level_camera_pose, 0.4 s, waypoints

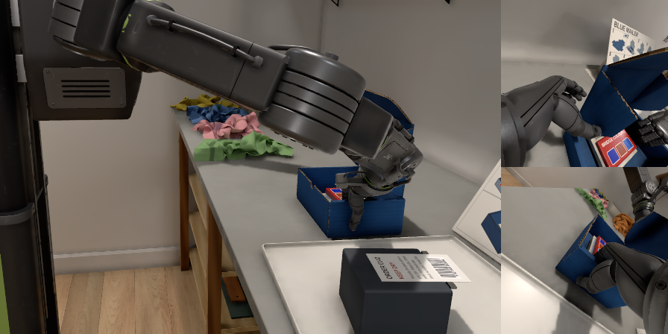R 196 362 874, 0 99 11, -18 -11 98, 4, tips 12 33 103, 14 49 105, 3 50 104, -10 50 102, -23 54 91. L 260 266 1083, -4 53 -85, -99 -12 -3, 60, tips 13 -3 104, 18 -76 105, 4 -76 105, -11 -76 102, -23 -77 91. Base. Camera 390, 1 28 96, 100 -3 0
R549591468500599511482489598004t500500500i500500500m500500500r500500500l500500500 L565566521496553415401488497060t500500500i500500500m500500500r500500500l500500500 B500500500

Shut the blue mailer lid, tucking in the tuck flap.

R549593468499599511482490598000t505527485i502483493m501495498r500497499 L568566517496553415401488497061
